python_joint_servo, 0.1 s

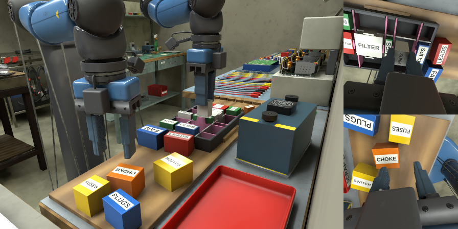R joints 15 -2 96 0 -94 57, 409 -304 86, 0 0 -100, -95 -30 0, 46. L joints -34 17 77 0 -94 31, 460 -39 114, 0 1 -100, -6 -100 -1, 24. Torso joints 845. Base. Camera 699 -567 281, -51 79 -34, 85 53 -3
right.servo_j([0.264, -0.040, 1.677, 0.004, -1.641, 1.000])
right.gripper.move(0.046)
left.servo_j([-0.592, 0.292, 1.346, -0.004, -1.646, 0.535])
left.gripper.move(0.024)
torso.move(0.845)
base.move(0.000, 0.000, 0.000)

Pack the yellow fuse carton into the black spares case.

right.servo_j([0.368, 0.007, 1.621, -0.005, -1.626, 1.131])
left.servo_j([-0.631, 0.404, 1.174, 0.004, -1.577, 0.580])
left.gripper.move(0.023)
